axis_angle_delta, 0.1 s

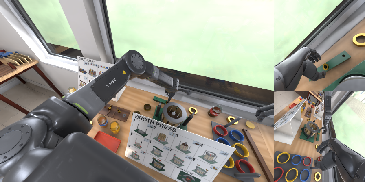R 473 -376 293, 0 0 -100, 21 98 0, 31, tips 15 23 124, 23 69 125, 7 70 125, -10 40 66, -21 39 59. L 597 20 81, -12 0 -99, -99 1 12, 45, tips 15 -17 125, 21 -77 125, 4 -77 125, -12 -77 121, -27 -79 109. Base. Head 27 48. Camera 64 33 687, 59 31 -75, 46 -89 0

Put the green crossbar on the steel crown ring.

right position: 0.0 0.0 -0.1; rotation: -0.01 0.99 0.12 0.1; gripper: 3.1; thumb: 0.0 0.0 0.0; index: 0.0 0.0 0.0; little: 0.1 0.0 0.0
left position: 0.0 0.1 -2.4; rotation: 0.26 -0.96 -0.09 0.2; gripper: 4.4; thumb: 0.0 0.0 0.0; index: 0.0 0.0 0.0; middle: 0.0 0.0 0.0; ring: 0.0 -0.1 0.0; little: 0.0 -0.1 0.0
base: 0.0 0.0 0.0
